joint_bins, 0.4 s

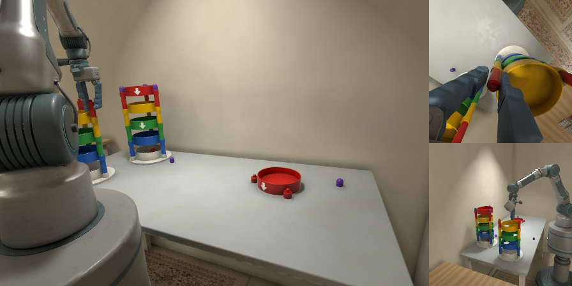R joints -44 25 91 -1 64 21, 437 377 301, 1 -1 -100, -41 91 -1, 25. Torso joints 94. Base. Camera -181 -462 397, 86 43 -28, 43 -90 -6

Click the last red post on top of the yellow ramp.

128 127 125 129 133 128 120 128 128 128 128
